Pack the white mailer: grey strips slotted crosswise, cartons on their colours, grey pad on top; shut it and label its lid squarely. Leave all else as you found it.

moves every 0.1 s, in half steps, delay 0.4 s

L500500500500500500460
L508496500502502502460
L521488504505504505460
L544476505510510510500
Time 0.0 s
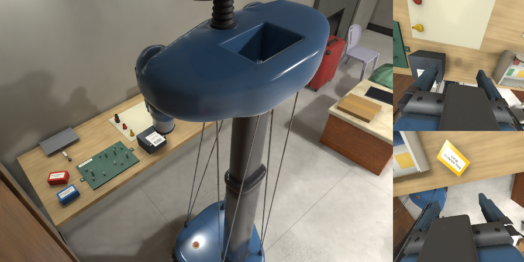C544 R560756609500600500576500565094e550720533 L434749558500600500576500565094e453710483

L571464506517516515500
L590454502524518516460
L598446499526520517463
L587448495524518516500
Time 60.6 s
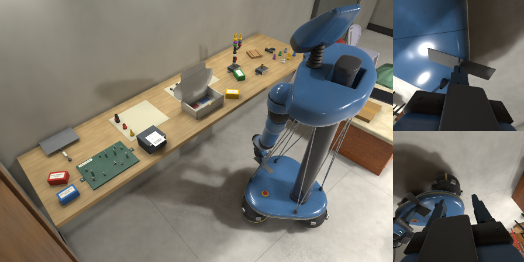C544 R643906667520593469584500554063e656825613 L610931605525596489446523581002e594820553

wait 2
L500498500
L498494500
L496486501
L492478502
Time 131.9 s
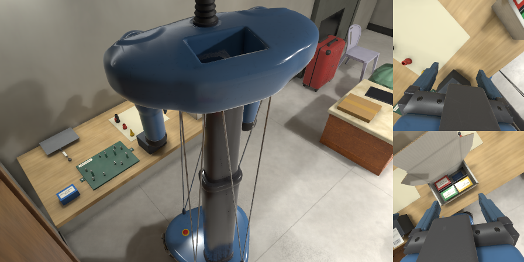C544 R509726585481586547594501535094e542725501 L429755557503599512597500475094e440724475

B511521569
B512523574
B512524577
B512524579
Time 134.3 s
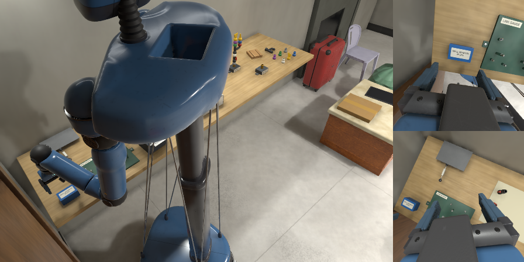C544 R357726521451586511523501597094e447725504 L336755439492599509574500567094e410724405

L499522496
L501528496
L501530496
L501522496
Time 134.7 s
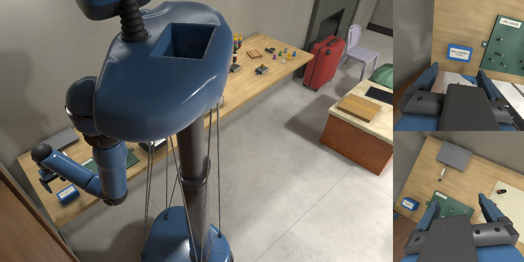C544 R357726521451586510523501597094e447725504 L336755439492599509574500567094e410724405

L500512498
hold
hold
hold
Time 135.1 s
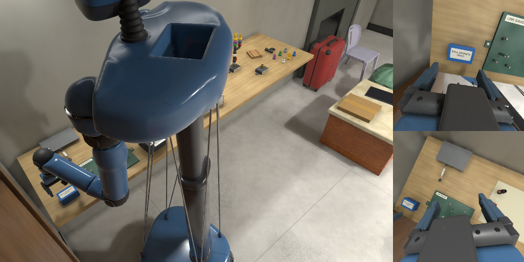C544 R357726521451586510523501597094e447725504 L336762438492599509574500567094e412724404

hold
hold
L500508502
L499516504
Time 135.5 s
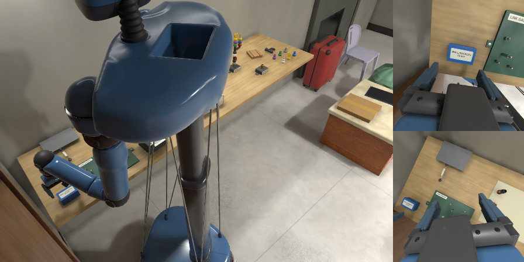C544 R357726521451586510523501597094e447725504 L336763438492599509574500567094e412724404

L498528509
L496540513
L495544513
L494542511
L495536507
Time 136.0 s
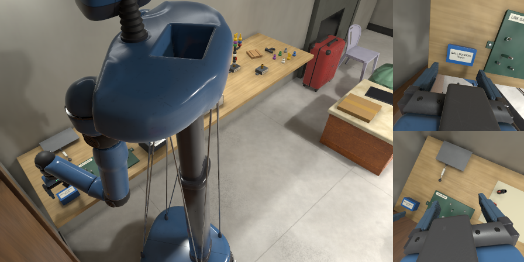C544 R357726521451586510523501597094e447725504 L336766439492599509574500567094e413724404

L497528505
L498518502
L500512500
L500506500
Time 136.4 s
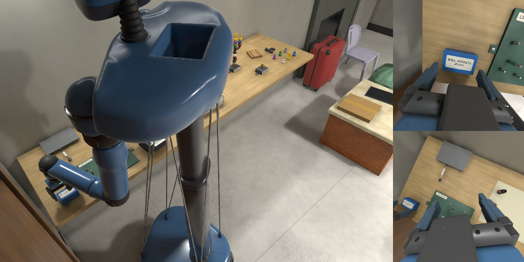C544 R357726521451586510523501597094e447725504 L334776441492599509574500567094e412724404

hold
hold
L500500500500500500497
hold
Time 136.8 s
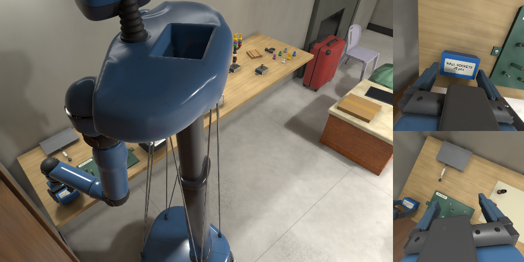C544 R357726521451586510523501597094e447725504 L334779442492599509574500567094e412724404

hold
L500498500500500500497
hold
L500498500500500500497
hold
L500500500500500500497
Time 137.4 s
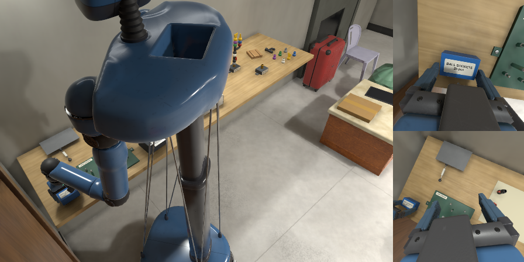C544 R357726521451586510523501597094e447725504 L334779442492599509574500567088e412724404

hold
hold
hold
hold
hold
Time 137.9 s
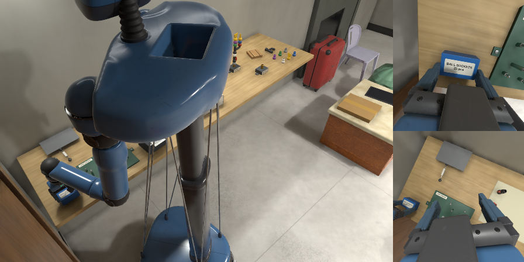C544 R357726521451586510523501597094e447725504 L334779442492599509574500567085e412724404

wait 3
R489510506506500499500 L500490500
R476522515512500498500 L500478500
R458538525521500494500 L500460500
R440554535533500491500 L500442500
R426564537545496491500 L501432494500496502500
R420566537553490489500 L501430485503488504500
R422558528556484487500 L506432470506474507500
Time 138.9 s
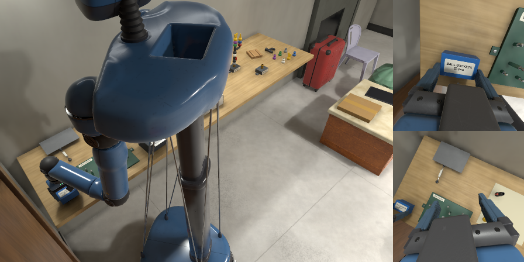C544 R351731525453586518523492597094e444725504 L334774442492599509574500567085e412724404

R426550515556480487500 L512436457506462511500
R429540502555476489500 L519440443507454515500
R435534491553472489500 L524442438510448518500
R436528478553468487500 L523448444509452516500
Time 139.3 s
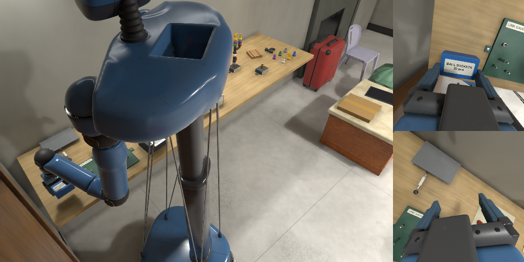C544 R334745532458578547514455588094e435724504 L335759438488599510567501575085e413724403

R439526470551464488500 L521456455509460513500
R446522464543466489500 L514470471506474509500
R454520464536470489500 L507484484503486505500
R465514470527476491500 L503494493
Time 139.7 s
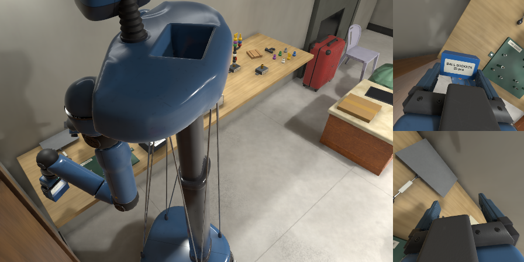C544 R319753531453559566492423563094e426722501 L339746426472596509535501594085e424725399

R480508480515484495500
R492504491
R500500498
R502500500500500500500
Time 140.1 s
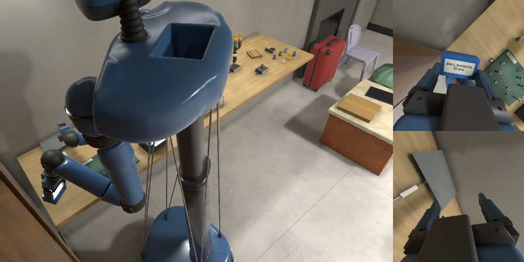C544 R309758524442544569474410535094e421721498 L341742421466594508522499598085e429725397

hold
hold
hold
L500498500
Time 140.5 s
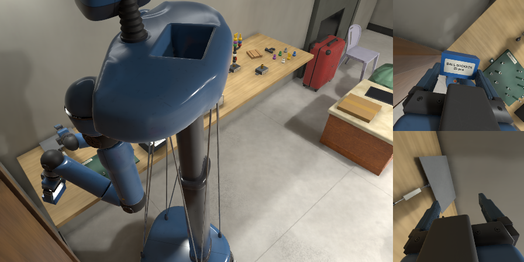C544 R308758522440542568472409532094e420720498 L341742421466594508522499597085e429725397

hold
R502498502
hold
R500500502
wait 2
R498506502
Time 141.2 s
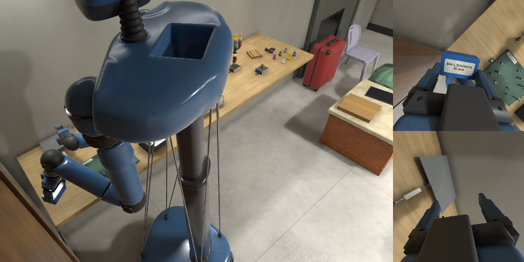C544 R308758522440542568472409532094e421721498 L341742421466594508523500597085e429725397

R497516505
R493528507
R488540511
R484544513
R484544513
